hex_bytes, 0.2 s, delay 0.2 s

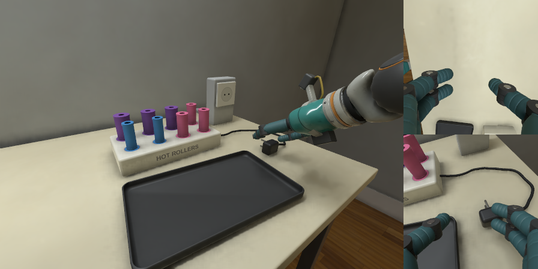R 164 166 373, -33 60 73, 93 10 34, 53, tips 0 -36 145, 12 34 146, -12 34 147. L -415 16 53, 2 100 1, -54 0 84, 46, tips 0 32 146, 12 -31 147, -12 -31 147. Base. Head -33 24. Camera 1036, 0 41 91, 100 0 0

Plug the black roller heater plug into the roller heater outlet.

78C8A17D488386771D8F9800800800800800800800800800800800800800800800A2E800800800800800800800800800800800800800800
